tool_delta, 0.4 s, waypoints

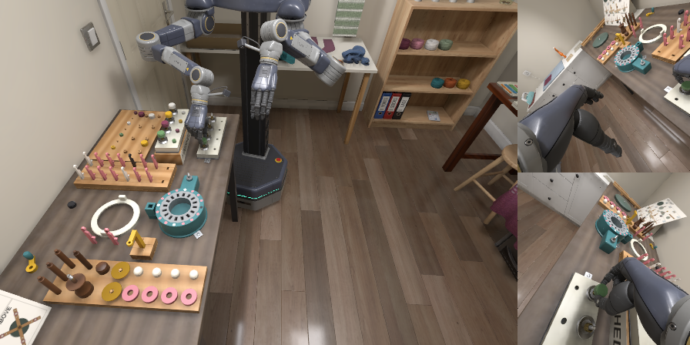R -214 707 860, 0 100 0, -20 0 -98, 11, tips 15 29 124, 15 66 125, 7 45 63, -10 43 56, -22 42 51. L 7 532 831, 0 100 0, 27 0 96, 96, tips 15 12 123, 21 -106 124, 4 -106 125, -13 -107 122, -28 -104 102. Base. Camera 1629, 1 72 69, 100 -1 0

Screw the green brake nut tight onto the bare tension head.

R500499500499499519489t502513496i502487496m500500500r500499500l501499500 L500500500 B500500500
